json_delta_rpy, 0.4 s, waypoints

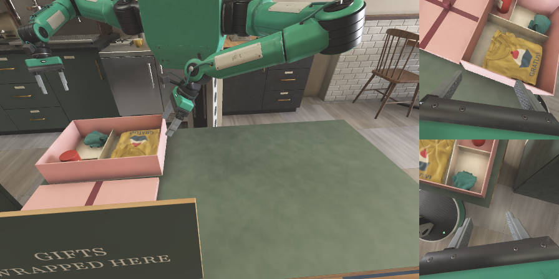R 359 -495 218, 30 22 -93, 66 -75 3, 65. L 446 27 167, 28 -52 -81, -87 -49 2, 101. Base. Camera 985 304 541, -77 -18 -61, -21 98 -2

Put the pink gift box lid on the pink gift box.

{"right": {"position": {"x": 0.2, "y": -0.4, "z": -0.3}, "rotation": {"roll": -0.1, "pitch": 0.0, "yaw": 0.0}}, "left": {"position": {"x": -21.2, "y": 67.8, "z": -14.4}, "rotation": {"roll": -2.3, "pitch": -1.3, "yaw": -6.2}, "grip": 0.96}, "base": {"forward": 0.0, "left": -0.1, "turn_left": 0.0}}
